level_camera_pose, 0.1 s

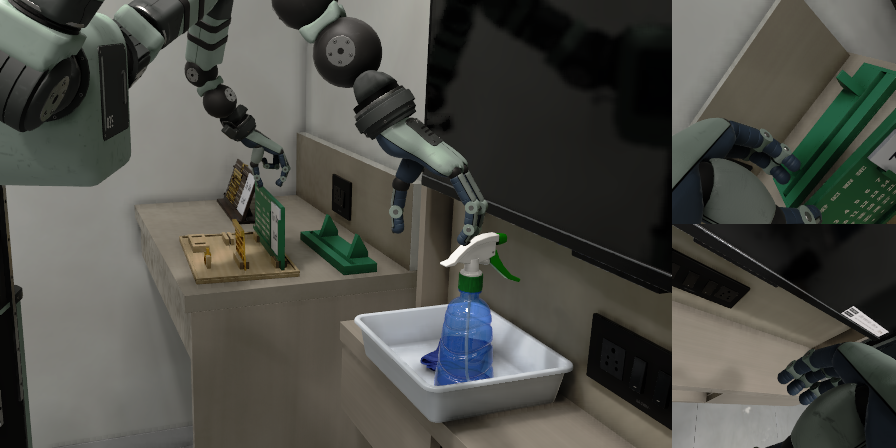R 106 208 791, -1 100 1, 94 1 -34, 61, tips 13 3 105, 17 76 105, 3 76 105, -11 76 102. L -136 338 1650, 4 100 1, -96 4 -29, 28, tips 12 -19 105, 20 -60 105, 5 -59 105, -8 -34 55. Base. Camera 507, 1 25 97, 100 -2 0
R526552448499600501594501466061t500500500i500500500m500500500r500500500 L466585663504600501404504471028t500500500i500500500m500500500r500500500 B500500500

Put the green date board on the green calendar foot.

Rt501500500i500501500 L466589662504600501405504471028r500500499
